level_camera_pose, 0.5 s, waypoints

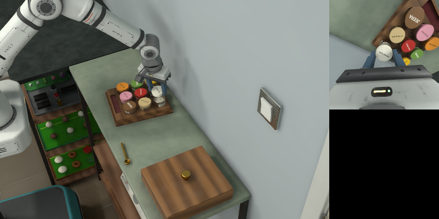R -69 1074 1255, 8 99 13, -89 1 46, 49. Base. Camera 1186, -3 68 73, 100 4 0
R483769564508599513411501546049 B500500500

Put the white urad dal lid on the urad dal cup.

R483771566508599514411501546037
